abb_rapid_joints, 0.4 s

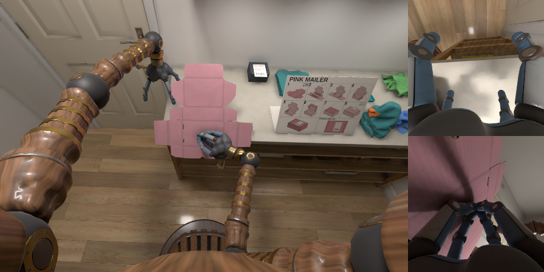R joints 70 -23 -51 97 62 -71 -105, 614 17 852, 58 79 -21, -3 28 96, 0, tips 0 -7 176, 9 2 178, 1 12 180, -9 3 178. L joints 18 71 -82 40 71 -82 -120, 882 232 916, -3 3 -100, 79 62 0, 195, tips 0 110 179, 110 0 179, 0 -110 179, -110 0 179. Torso joints 448. Base. Head 0 58. Camera 105 1 1677, 53 0 -85, 0 -100 0
T_ROB_R: MoveAbsJ [69.7,-22.7,-51.4,97.2,62.1,-70.8,-104.5], vmax, fine, tool0;
T_ROB_R: g_MoveTo 0.1;
T_ROB_R: Set_thumb [0.0,-7.4,176.1];
T_ROB_R: Set_index [9.3,2.1,178.2];
T_ROB_R: Set_middle [0.6,12.3,179.7];
T_ROB_R: Set_ring [-8.7,2.6,177.7];
T_ROB_L: MoveAbsJ [18.2,70.9,-82.2,39.6,70.6,-82.4,-120.2], vmax, fine, tool0;
T_ROB_L: g_MoveTo 195.4;
T_ROB_L: Set_thumb [0.0,109.8,178.9];
T_ROB_L: Set_index [109.8,0.0,178.8];
T_ROB_L: Set_middle [0.0,-109.8,178.8];
T_ROB_L: Set_ring [-109.8,0.0,178.8];
Set_torso [447.6];
Set_base [0.0,0.0,0.0];
Set_head [-0.1,58.0];

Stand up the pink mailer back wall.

T_ROB_R: MoveAbsJ [70.1,-22.0,-52.1,96.4,63.0,-70.7,-105.1], vmax, fine, tool0;
T_ROB_R: g_MoveTo 0.0;
T_ROB_R: Set_thumb [0.0,9.8,164.4];
T_ROB_R: Set_index [-22.2,0.4,155.4];
T_ROB_R: Set_middle [-0.4,-23.6,154.8];
T_ROB_R: Set_ring [22.3,-0.3,155.8];
T_ROB_L: MoveAbsJ [15.3,68.6,-83.8,40.3,70.2,-79.8,-116.0], vmax, fine, tool0;
T_ROB_L: Set_thumb [0.0,110.1,178.7];
Set_base [0.1,0.0,0.0];
